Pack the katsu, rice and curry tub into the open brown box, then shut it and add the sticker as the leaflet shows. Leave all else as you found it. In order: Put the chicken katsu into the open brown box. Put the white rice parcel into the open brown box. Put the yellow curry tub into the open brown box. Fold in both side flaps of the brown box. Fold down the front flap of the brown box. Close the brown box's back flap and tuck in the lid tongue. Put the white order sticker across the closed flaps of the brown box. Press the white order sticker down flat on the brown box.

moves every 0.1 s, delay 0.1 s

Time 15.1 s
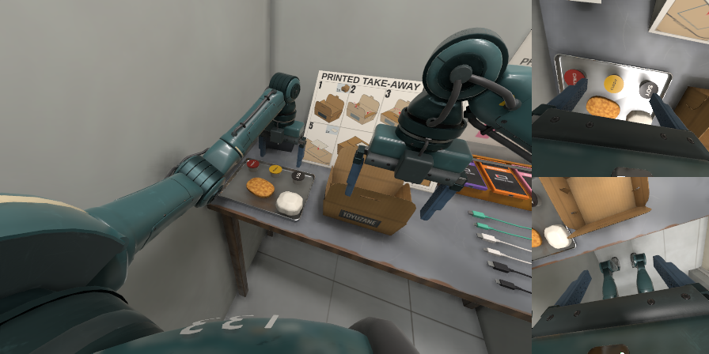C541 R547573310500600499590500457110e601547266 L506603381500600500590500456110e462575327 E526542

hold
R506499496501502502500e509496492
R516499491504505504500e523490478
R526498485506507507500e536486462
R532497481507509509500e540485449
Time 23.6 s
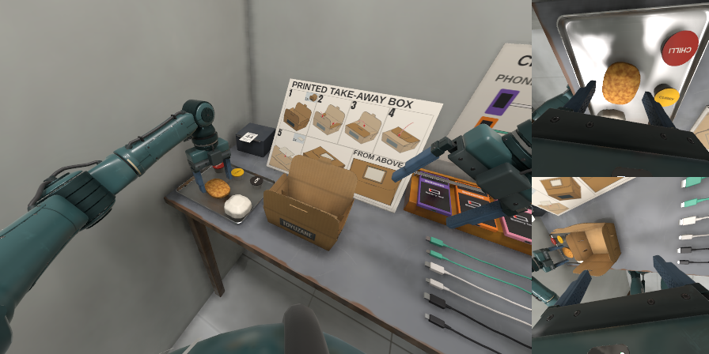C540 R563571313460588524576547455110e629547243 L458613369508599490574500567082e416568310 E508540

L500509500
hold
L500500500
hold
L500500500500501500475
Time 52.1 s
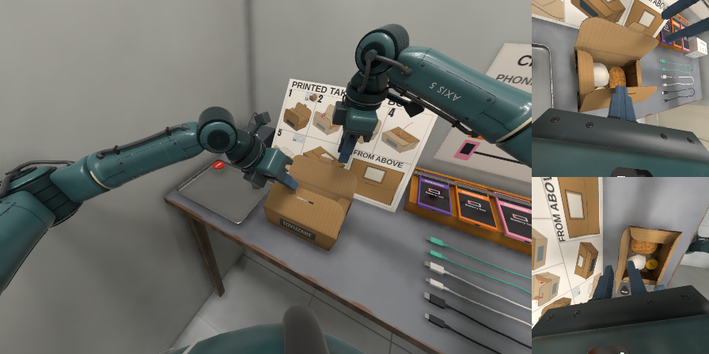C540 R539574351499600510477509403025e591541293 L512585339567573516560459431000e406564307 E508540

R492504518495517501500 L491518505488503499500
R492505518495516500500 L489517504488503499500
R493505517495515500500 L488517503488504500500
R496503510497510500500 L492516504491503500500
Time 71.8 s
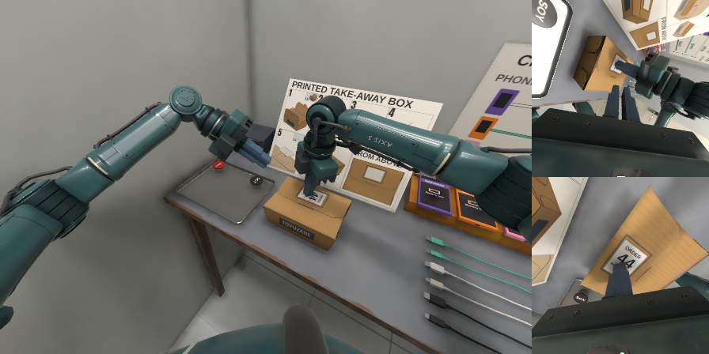C540 R523602348497600501532502405000e581551298 L497577351580558484557418489007e406569306 E508540

hold
R500504500499500499500
hold
hold
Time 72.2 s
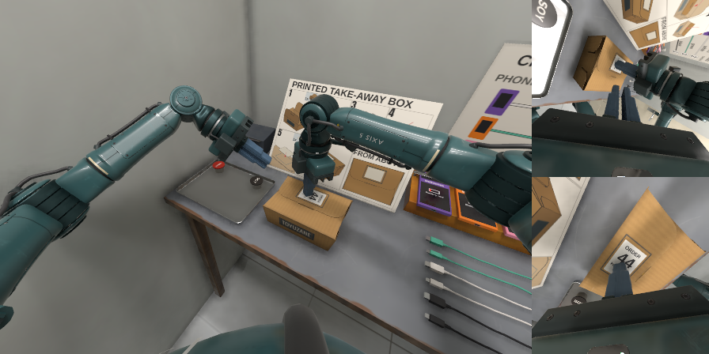C540 R523601347503600498532498405000e578550299 L497578351580558484557418489007e406569306 E508540

hold
hold
L500501501
L500501502
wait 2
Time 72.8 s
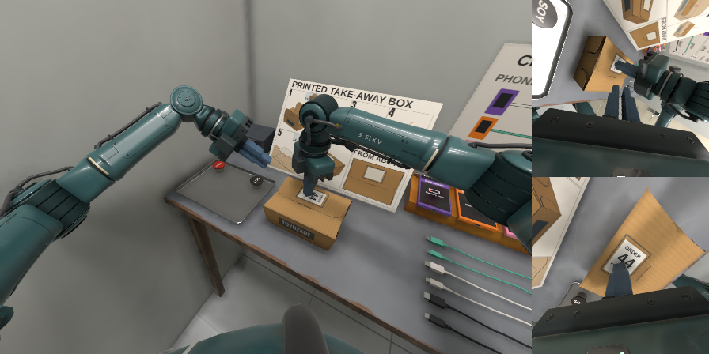C540 R523601347503600498532497405000e578550299 L497578351580558484557418489007e407569306 E508540

hold
R500493500500500501540 L494494497500500500540
R501481499501500502540 L488488493500500500540
R503470496502500502540 L483482489500500500540
R506467490501500502540 L481480488500500500540
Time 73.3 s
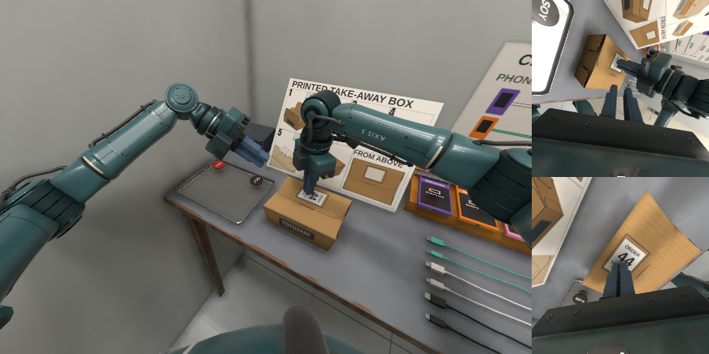C540 R523598347501600499532498405008e579548298 L494575350580558484556418489017e404569305 E508540

R513466481500500501540 L483483490500500500534
R519466472500500500535 L488488493
R522466467e532476483 L494493496
R522467467e531473481
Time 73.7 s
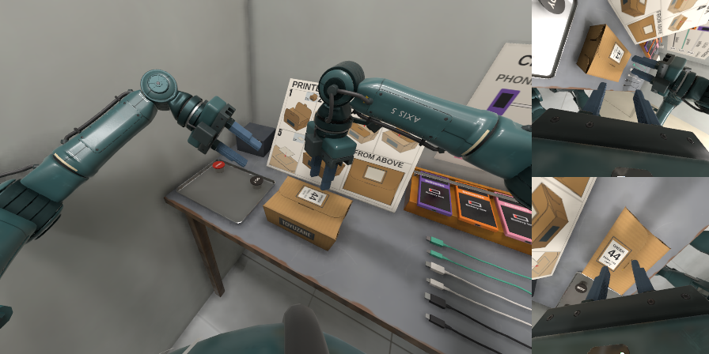C540 R528584340500600500532500405044e587543295 L488568346580558485557418489053e399566302 E508540

R518474474e524477483 L500500500
R513481481e516482487
R506490490e507487493
R502497497
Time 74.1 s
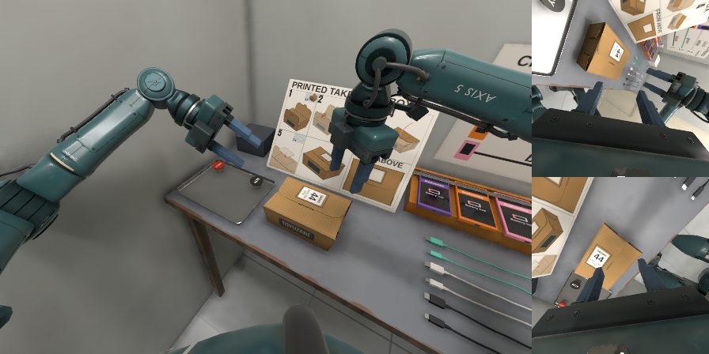C540 R535573329500600500532500405061e597533289 L487568345580558484557418489060e398566302 E508540

L500500500
hold
hold
hold
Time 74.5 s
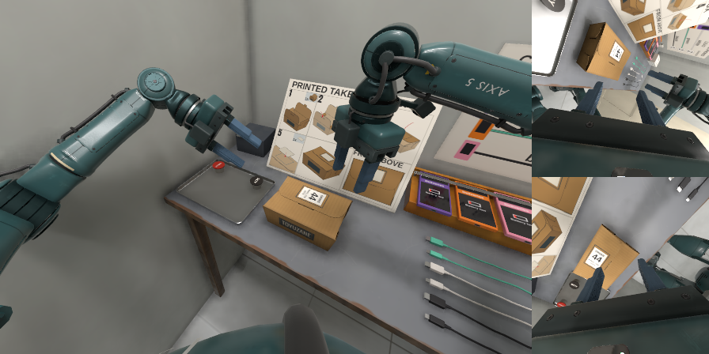C540 R536572328500600500532500405061e598531288 L487568345580558484556418489060e398566302 E508540

hold
L500500499
hold
hold
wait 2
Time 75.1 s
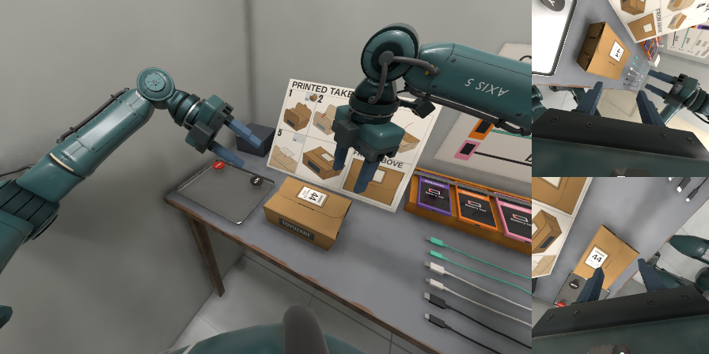C540 R536572328500600500532500405061e598532288 L487568345580558484556418489060e398566302 E508540

hold
hold
hold
hold
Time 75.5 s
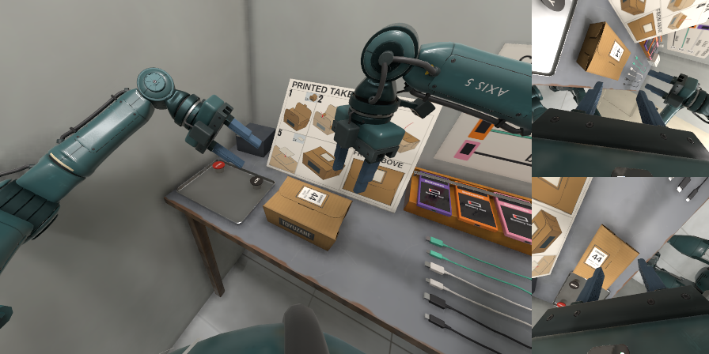C540 R536572328500600500532500405061e598532288 L487568345580558484557418489060e398566302 E508540

hold
hold
hold
hold
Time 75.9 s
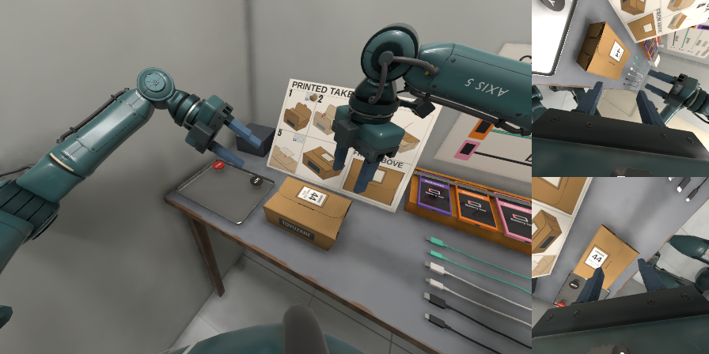C540 R536572328500600500532500405061e598532288 L487568345580558484557418489060e398566302 E508540

done
